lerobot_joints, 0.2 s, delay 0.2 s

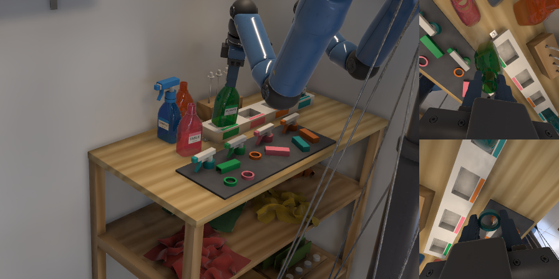R joints 18 18 95 0 -113 33, 511 -353 183, -1 0 -100, -78 -63 0, 37. L joints -28 21 99 -1 -112 70, 514 -9 229, 13 -4 -99, 67 -74 12, 25. Torso joints 787. Base. Camera -515 1230 828, 59 -67 -45, -72 -69 7
{"right_j1.pos": 17.7, "right_j2.pos": 17.9, "right_j3.pos": 95.0, "right_j4.pos": 0.1, "right_j5.pos": -113.3, "right_j6.pos": 33.2, "right_grip.pos": 39, "left_j1.pos": -28.0, "left_j2.pos": 20.7, "left_j3.pos": 99.1, "left_j4.pos": -1.5, "left_j5.pos": -111.7, "left_j6.pos": 69.7, "left_grip.pos": 27, "t1.pos": 787.5, "forward.pos": 0.0, "left.pos": 0.0, "turn_left.pos": 0.0}

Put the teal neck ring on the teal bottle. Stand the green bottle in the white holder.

{"right_j1.pos": 25.8, "right_j2.pos": 31.8, "right_j3.pos": 76.8, "right_j4.pos": -0.2, "right_j5.pos": -108.6, "right_j6.pos": 25.1, "right_grip.pos": 35, "left_j1.pos": -29.0, "left_j2.pos": 38.3, "left_j3.pos": 66.8, "left_j4.pos": 0.1, "left_j5.pos": -104.4, "left_j6.pos": 85.4, "left_grip.pos": 22, "t1.pos": 787.5, "forward.pos": 0.0, "left.pos": -0.1, "turn_left.pos": 0.0}
